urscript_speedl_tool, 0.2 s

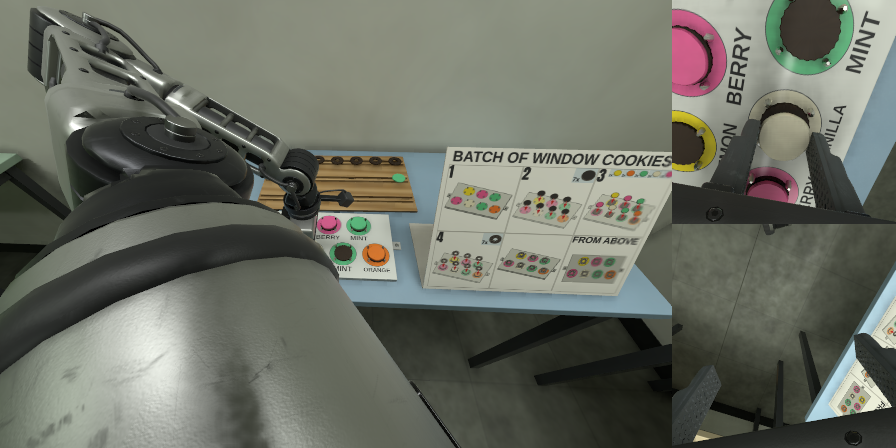R 305 100 -61, 0 100 0, -54 0 84, 110. L -63 456 320, 0 100 0, -4 0 -100, 39. Base. Head 57 50. Camera 500, 0 77 64, 100 0 0

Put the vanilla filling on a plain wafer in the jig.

speedl(in_tool([0.000, 0.000, 0.000, 0.00, 0.00, 0.00]), a=5) # right
rq_move(0) # right
speedl(in_tool([-0.005, 0.006, 0.030, 0.00, 0.00, 0.00]), a=5) # left
rq_move(167) # left
set_base([0.000, 0.000, 0.00])
set_head([0.00, 0.00])
